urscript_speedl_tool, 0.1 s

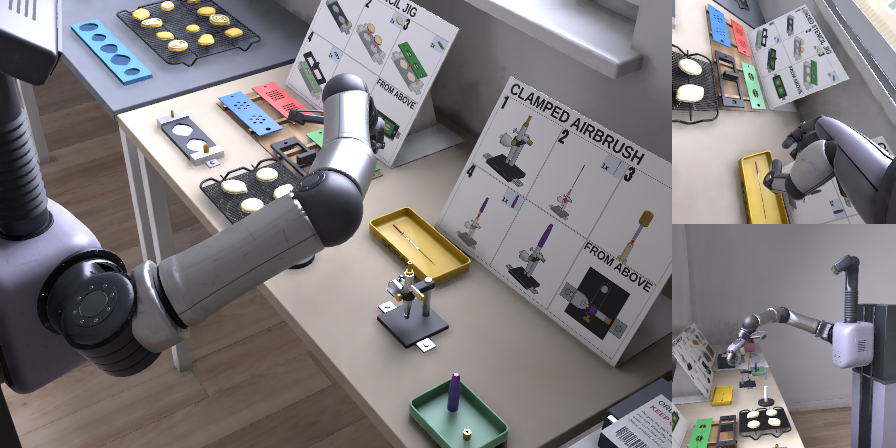R 36 803 1226, 0 100 1, 39 -1 92, 11, tips 15 23 91, 14 56 92, 6 36 62, -8 34 56. Base. Camera 972, -1 61 80, 100 1 0

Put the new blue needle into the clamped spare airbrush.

speedl(in_tool([0.072, -0.044, -0.002, -0.03, 0.02, -0.65]), a=5)
rq_move(221)
set_thumb([0.000, 0.000, 0.000])
set_index([0.000, 0.000, 0.000])
set_middle([0.000, 0.000, 0.000])
set_ring([0.000, 0.000, 0.000])
set_base([0.000, 0.000, 0.00])
